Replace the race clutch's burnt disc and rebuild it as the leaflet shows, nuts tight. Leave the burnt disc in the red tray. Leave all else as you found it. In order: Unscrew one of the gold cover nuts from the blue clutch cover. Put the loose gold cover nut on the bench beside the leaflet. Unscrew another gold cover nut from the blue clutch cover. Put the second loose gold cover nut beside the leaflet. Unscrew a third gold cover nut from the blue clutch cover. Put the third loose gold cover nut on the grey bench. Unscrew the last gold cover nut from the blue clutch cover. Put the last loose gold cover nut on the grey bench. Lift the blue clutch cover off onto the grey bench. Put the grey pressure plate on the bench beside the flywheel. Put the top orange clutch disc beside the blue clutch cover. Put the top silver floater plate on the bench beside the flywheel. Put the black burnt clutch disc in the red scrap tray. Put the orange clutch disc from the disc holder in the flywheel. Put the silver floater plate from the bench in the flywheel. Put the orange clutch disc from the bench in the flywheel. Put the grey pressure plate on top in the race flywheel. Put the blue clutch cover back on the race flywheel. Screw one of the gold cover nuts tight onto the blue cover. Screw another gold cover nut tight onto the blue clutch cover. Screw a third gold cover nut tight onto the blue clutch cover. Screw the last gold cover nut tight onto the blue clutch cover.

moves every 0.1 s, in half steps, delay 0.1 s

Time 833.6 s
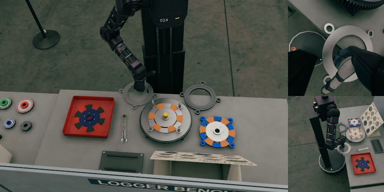C555 R473828502504572569486569429055t514479598i521547604m507546598r490542598l482532546e435746531

Ri497488497m498496500r500496499
R501504493i499484493m497493497r500499500
R500510496500500500500i500482491m498493493
R500514500490500497500i501486492m499497494r500502501
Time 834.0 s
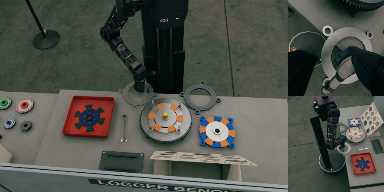C555 R473829501504572569486569429046t514479598i515538602m505539597r490539597l482532546e435747531

R500516504481500495500i501495496m501505498
R497516510475502491500i501505500m502510501r500501500
R494514513477502486500i501509502m502511503
R495512509485502489500i502509502m503513506
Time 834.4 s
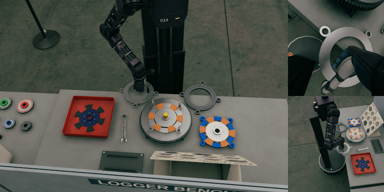C555 R473832503509582557489558419047t514479598i517536599m505541592r490540598l482532546e433743537

Ri504511503m504514508
R501502497499500498500i502506503m502508507
Ri499500501m500501504
Ri498494499m498492501
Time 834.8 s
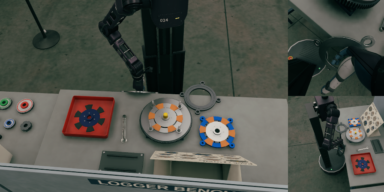C555 R472833505511583555490556418056t514480599i520545602m508550600r490540598l482532546e433742538

Ri498494499m497488497
Rm498489497
Rm498490499
Rm500490499
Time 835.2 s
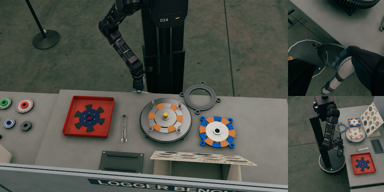C555 R472833504511583554490555417046t514479598i517538601m504537598r490540598l482532546e433742539

Rm500492500
R500498485m500498500
Rm499508502
Rm500510501
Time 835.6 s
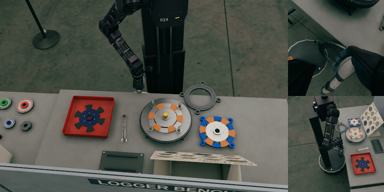C555 R472833505511583554490555417043t514479598i517538601m504532598r490540598l482532546e433742539

Rm499510501
Rm498510500
Rm497509500
hold
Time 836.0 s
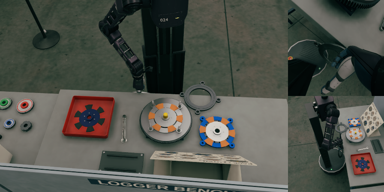C555 R473833505511583554490555417049t514479598i517538601m503543599r490540598l482532546e433742539

Rm500499502
Rm502490500
Rm503490500
Rm502490499
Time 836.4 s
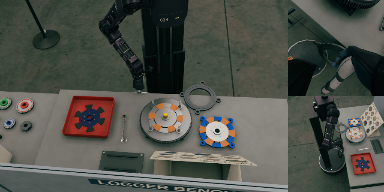C555 R472833505511584554490555417046t514480599i517538601m504539599r490540598l482532546e433742539

Rm500491498
Rm500495499
Rm500501499
Rm500506501
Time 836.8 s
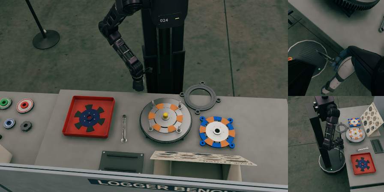C555 R472833502511583555490556417043t514479598i517538601m504532598r490540598l482532546e433743538

Rm500507501
hold
hold
hold
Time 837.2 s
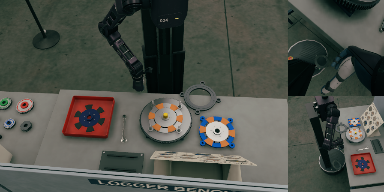C555 R472833503511583555490556418046t514480599i517538601m504538599r490540598l482532546e433743538

hold
hold
R505500524
R507500545
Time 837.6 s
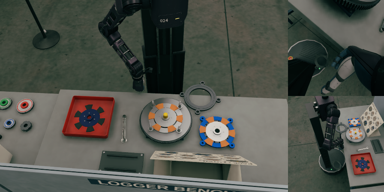C555 R472833503511583555490556418046t514479598i517538601m504539599r490540598l482532546e433743538

R508498540
R503498518
hold
hold
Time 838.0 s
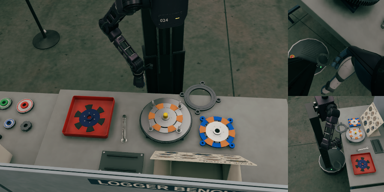C555 R473833509511583555490556418046t514480599i517538601m504539599r490540598l482532546e433741542

hold
hold
R503500497 B499500500
R502500495 B498501500
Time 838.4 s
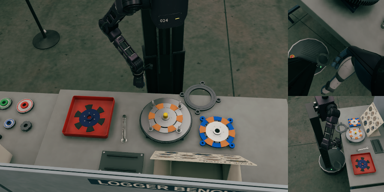C555 R473833509511583555490556418046t514480599i517538601m504539599r490540598l482532546e433741542

R501500491 B497501500
R501500491 B496501500
R501500487 B495501500
R500500485 B494502500
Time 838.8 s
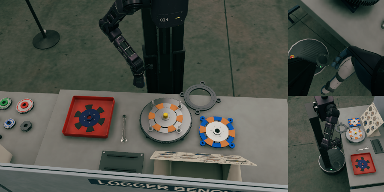C555 R473833509511583555490556418046t514480599i517538601m504539599r490540598l482532546e433741543

R500500483 B493502500
R499500481 B491502500
R501500480 B490502500
R499500477 B490502500
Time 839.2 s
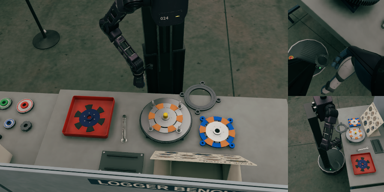C555 R473833509511583555490556418046t514480599i517538601m504539599r490540598l482532546e433742544

R499500477 B490503500
R498500473 B489503500
R500500472 B487503500
R501500470 B486503500
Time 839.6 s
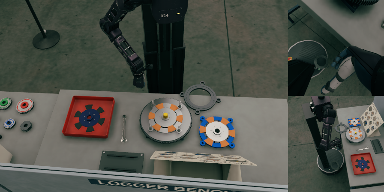C555 R473833509511583555490556418046t514480599i517538601m504539599r490540598l482532546e434743545

R499500470 B486504500
R500498468 B486504500
R498500464 B485504500
R498500464 B485504500
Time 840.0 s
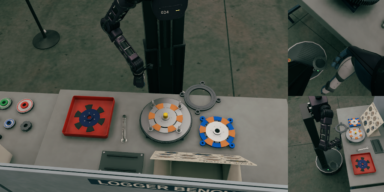C555 R473833510511583555490556418046t514480599i517538601m504539599r490540598l482532546e434745547

R497500465 B484504500
R498498464 B484504500
R498500462 B483504500
R498500462 B483504500
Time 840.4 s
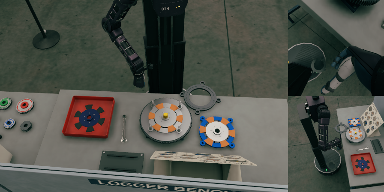C555 R473833510511583555490556418046t514480599i517538601m504539599r490540598l482532546e435746549

R497500460 B483504500
R498500462e498504468 B483504500
R498500462 B483504500
R499500460 B482505500
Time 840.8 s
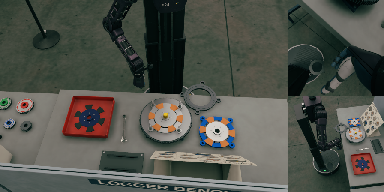C555 R473833510511583555490556418046t514480599i517538601m504539599r490540598l482532546e436748551

R500500461 B482505500
R500498461 B483504500
R498498464 B483504500
R496500463 B484504500
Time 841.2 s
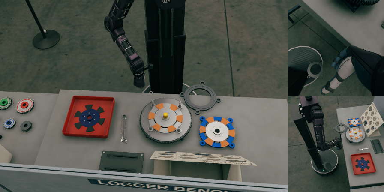C555 R473833510511583555490556418046t514480599i517538601m504539599r490540598l482532546e438749554

R498500462 B484504500
R498500464 B484504500
R499500466 B484504499
R500500468 B485504499
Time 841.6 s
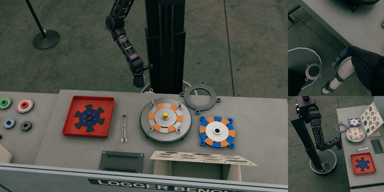C555 R473833510511583555490556418046t514480599i517538601m504539599r490540598l482532546e440750556

R498498468 B486504500
R498500468 B486504501
R499500470 B487503500
R500500474 B487503500
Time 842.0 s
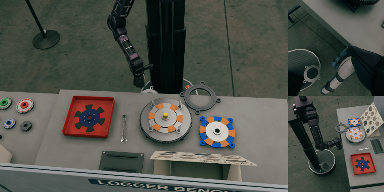C555 R473833510511583555490556418046t514480599i517538601m504539599r490540598l482532546e442750557

R498498475 B488503500
R499500477 B489503500
R499500477 B490502500
R500500478 B491502500
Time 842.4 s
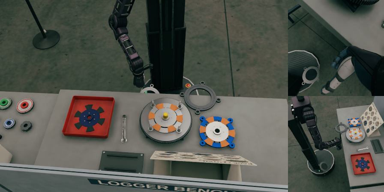C555 R473833510511583555490556418046t514480599i517538601m504539599r490540598l482532546e444751558

R501500480 B492502500
R500500485 B493502500
R501500487 B494502500
R500498489 B495501500
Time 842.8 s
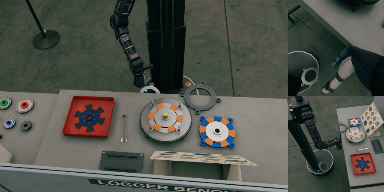C555 R473833510511583555490556418046t514480599i517538601m504539599r490540598l482532546e445751559

R501498491 B496501500
R500500494 B497501500
R500500496
R503500497 B499500500
